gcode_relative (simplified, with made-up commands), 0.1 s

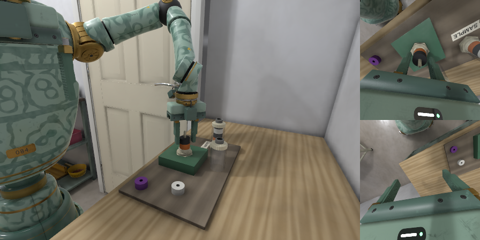R 411 -10 281, 0 0 -100, 0 100 0, 110. L 418 362 92, 0 0 -100, 51 86 0, 44. Base. Camera 748 -65 339, -60 73 -32, 77 64 2

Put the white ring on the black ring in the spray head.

T2 G91 G1 X0.1 Y-0.6 Z13.7 A0.0 B0.0 C0.0 S56.0
